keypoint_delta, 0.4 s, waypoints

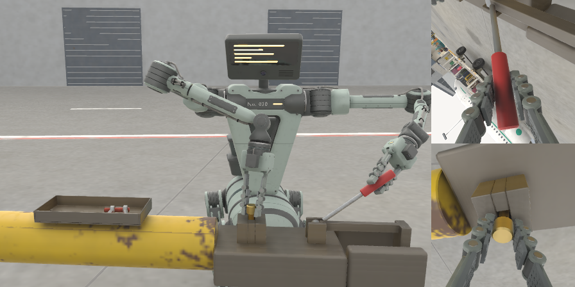R 102 411 1135, -12 97 -23, 88 0 -48, 26. L 440 329 1109, -65 46 -60, 61 79 -5, 23. Camera 1040, 0 19 98, 100 0 0

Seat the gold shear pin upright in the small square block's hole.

R501503500485500507512500493 L504503500486482501514518499
